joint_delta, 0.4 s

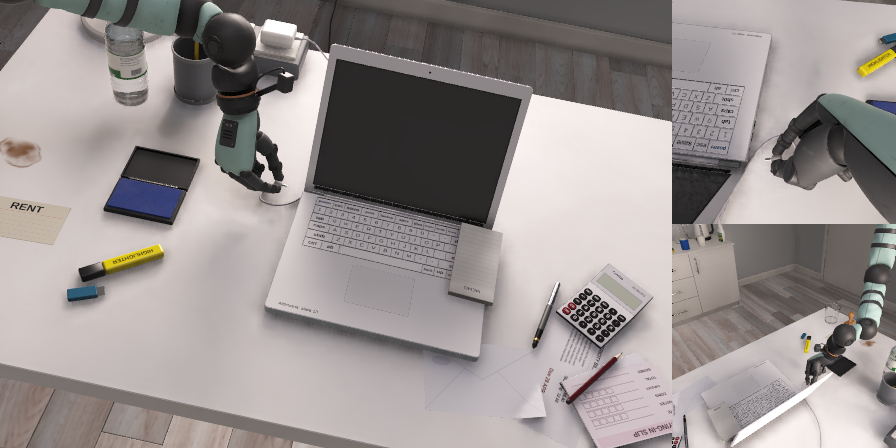R joints -6 13 63 54 -61 96, 462 -101 763, 56 6 -83, -56 -71 -43, 0, tips 15 37 124, 21 55 125, 5 45 65, -12 42 58, -28 40 52. Torso joints 396. Base. Camera 274 -936 1628, 23 63 -74, 97 -22 11

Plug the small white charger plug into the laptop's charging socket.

R542506508401432687500t502506498i500495498m500500499r500500500l500500500
